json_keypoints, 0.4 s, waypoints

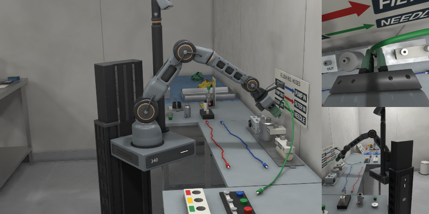R 405 497 174, 38 54 -75, 82 -58 0, 13. Base. Camera 1571 -1023 665, -78 58 -23, 60 80 -4
{"arm": {"points": [358.4, 431.9, 263.9, 391.3, 506.7, 174.4, 417.9, 487.9, 174.4]}, "base": [0.0, 0.0, 0.000]}

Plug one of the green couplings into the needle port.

{"arm": {"points": [351.8, 428.2, 254.1, 389.5, 499.0, 164.4, 406.1, 487.2, 164.3]}, "base": [0.3, 0.0, 0.000]}
